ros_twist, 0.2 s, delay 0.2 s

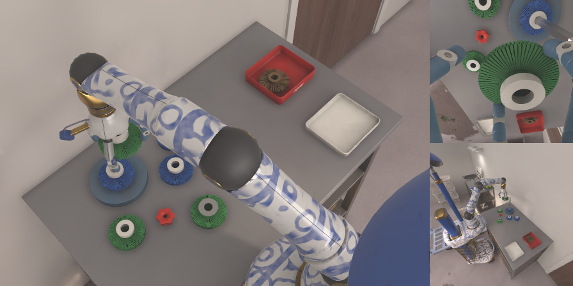R 591 133 320, 0 -1 -100, 71 -70 1, 100, tips 0 -53 147, 55 27 147, -54 26 147. Base. Camera -2 368 1232, 41 -36 -84, -70 -71 -3

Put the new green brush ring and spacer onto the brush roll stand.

twist: {linear: {x: 0.007, y: -0.015, z: 0.002}, angular: {x: 0.00, y: 0.00, z: 0.78}}
gripper: {position: 0.085}
thumb: {thumb_x: 0.000, thumb_y: 0.000, thumb_z: 0.000}
index: {index_x: 0.000, index_y: 0.000, index_z: 0.000}
middle: {middle_x: 0.000, middle_y: 0.000, middle_z: 0.000}
cmd_vel: {linear: {x: 0.000, y: 0.000}, angular: {z: 0.00}}
